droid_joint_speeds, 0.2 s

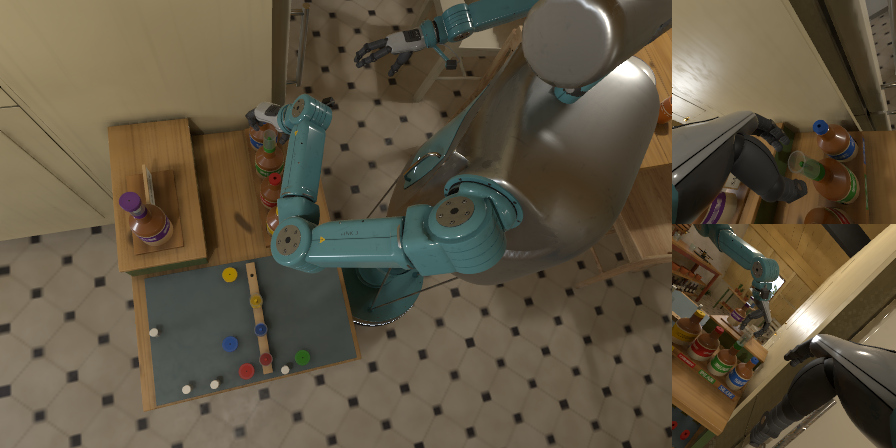R joints -2 71 -36 125 35 -7 16, 354 -202 311, 33 34 -88, 62 62 48, 96, tips 15 -12 123, 21 106 124, 4 106 125. L joints 44 25 -68 98 13 -80 66, 478 95 252, 1 3 -100, -100 -2 -1, 57, tips 15 -11 124, 24 -83 125, 7 -83 125. Torso joints 527. Base. Camera 165 535 1194, 4 -33 -94, -83 -54 15

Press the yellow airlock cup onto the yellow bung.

[-0.01, 0.00, 0.00, 0.00, 0.00, 0.00, 0.00, 0.00, 0.000, 0.000, 0.000, 0.000, 0.000, 0.000, 0.000, 0.000, 0.000, -0.22, 0.46, 0.13, 0.60, -0.05, -0.22, 0.18, 0.40, 0.000, 0.000, 0.000, 0.000, 0.000, 0.000, 0.000, 0.000, 0.000, 0.000, 0.000, 0.000, 0.00]
